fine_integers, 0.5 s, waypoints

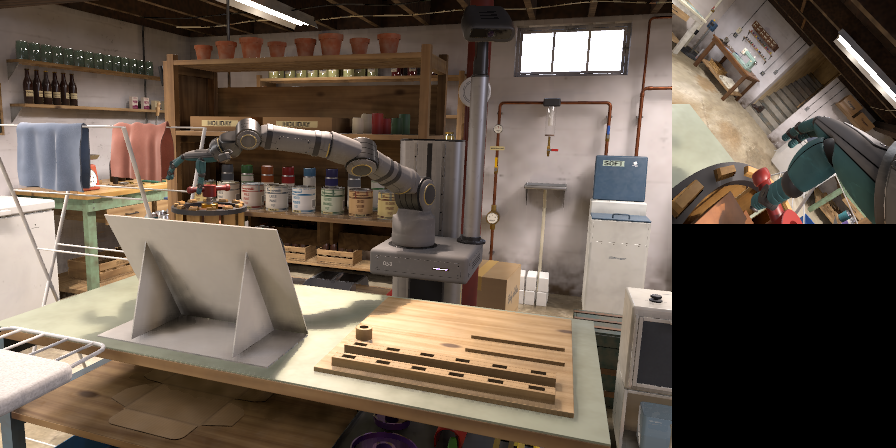R 518 -501 310, 7 -40 -91, 18 -90 40, 75, tips 13 -6 104, 18 83 105, 3 82 105. Base. Camera 1755 427 461, -91 -37 -17, -38 93 1
51805,-50056,30954,27130,2633,454,7529,1290,-561,10432,1824,8251,10489,314,8206,10513,0,0,0

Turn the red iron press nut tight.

44990,-51682,30852,27093,2669,525,7237,1264,-237,10435,1820,8272,10485,318,8227,10513,-2,-22,0
